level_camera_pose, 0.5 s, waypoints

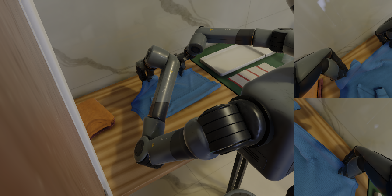R 104 745 1023, 3 100 -3, -66 4 75, 0, tips 17 36 124, 24 51 125, 6 51 125, -13 47 121. L -56 645 869, -4 99 10, 51 11 -85, 0, tips 13 -37 124, 23 -46 123, 6 -51 126, -13 -47 121. Base. Camera 766, -6 66 75, 100 10 0
R526686506503600497434504575000t500500500i500500500m500500500r500500500 L486661467496599510551511415000t500500500i500500500m500500500r500500500 B500500500

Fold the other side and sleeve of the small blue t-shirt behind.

R528683507501600499439501579000t504536482i498479490m500490495 Lt508466484i498517492m500513493
